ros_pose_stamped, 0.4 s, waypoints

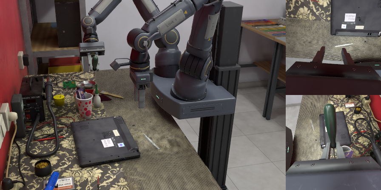R 461 15 239, 0 71 -71, 100 0 -1, 17. L 340 382 232, 0 0 -100, 1 -100 0, 50. Base. Camera 588 1452 747, -22 -89 -41, -97 23 1
right_pose: {position: {x: 0.4609, y: 0.0152, z: 0.2386}, orientation: {x: -0.654, y: -0.652, z: -0.269, w: 0.273}}
right_gripper: {position: 0.0165}
left_pose: {position: {x: 0.3401, y: 0.3817, z: 0.2323}, orientation: {x: 1.000, y: 0.003, z: -0.002, w: 0.001}}
left_gripper: {position: 0.0503}
base: {forward: 0.0000, left: 0.0000, turn_left: 0.000}

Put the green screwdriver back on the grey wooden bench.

right_pose: {position: {x: 0.4629, y: 0.0154, z: 0.2378}, orientation: {x: -0.654, y: -0.652, z: -0.270, w: 0.273}}
right_gripper: {position: 0.0004}
left_pose: {position: {x: 0.3421, y: 0.3818, z: 0.2315}, orientation: {x: 1.000, y: 0.003, z: -0.003, w: 0.001}}
base: {forward: -0.0117, left: -0.0005, turn_left: 0.000}
